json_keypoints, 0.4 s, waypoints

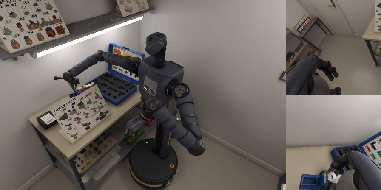R 423 -638 210, -1 -1 -100, -60 -80 1, 17, tips 15 31 124, 23 64 125, 6 63 125, -10 43 56, -22 42 51. L 438 203 389, -1 0 -100, -94 34 1, 21, tips 15 -29 125, 24 -65 125, 7 -65 125, -10 -41 66, -21 -39 60. Base. Camera 838 694 1192, -53 -56 -64, -74 67 2
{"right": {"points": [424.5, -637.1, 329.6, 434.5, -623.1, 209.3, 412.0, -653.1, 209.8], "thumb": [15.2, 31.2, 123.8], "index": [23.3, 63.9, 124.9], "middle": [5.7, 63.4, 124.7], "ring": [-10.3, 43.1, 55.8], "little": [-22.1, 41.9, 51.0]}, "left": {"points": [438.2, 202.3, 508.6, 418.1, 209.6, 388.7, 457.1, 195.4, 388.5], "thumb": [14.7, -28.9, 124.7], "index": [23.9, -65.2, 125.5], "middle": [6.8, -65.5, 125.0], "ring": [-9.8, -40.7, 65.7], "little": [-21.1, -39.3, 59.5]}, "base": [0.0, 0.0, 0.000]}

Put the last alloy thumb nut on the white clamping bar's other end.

{"right": {"points": [425.5, -636.8, 329.4, 438.5, -622.5, 208.9, 408.1, -654.1, 209.9], "thumb": [15.0, 27.2, 123.9], "index": [23.7, 67.6, 124.7], "middle": [5.8, 67.4, 124.8], "ring": [-10.6, 42.5, 56.0], "little": [-21.7, 41.9, 51.1]}, "left": {"points": [438.1, 202.0, 509.1, 417.9, 209.3, 389.2, 457.0, 195.1, 389.0], "thumb": [14.6, -28.4, 124.9], "index": [24.1, -65.6, 125.8], "middle": [6.8, -65.3, 124.9], "little": [-21.7, -39.4, 59.0]}}
